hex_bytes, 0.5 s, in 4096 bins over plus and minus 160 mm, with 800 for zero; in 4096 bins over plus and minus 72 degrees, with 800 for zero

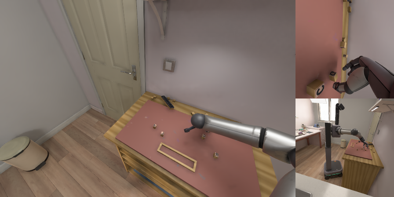R 355 533 366, 60 79 -16, 26 0 97, 26, tips 13 13 105, 13 65 106, 5 36 62, -9 34 56. Base. Head 0 40. Camera 1442, 0 64 76, 100 0 0

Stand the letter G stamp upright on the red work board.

8448179147EC8047FCEA380083C8018007AC802800800800800800800800800800800800
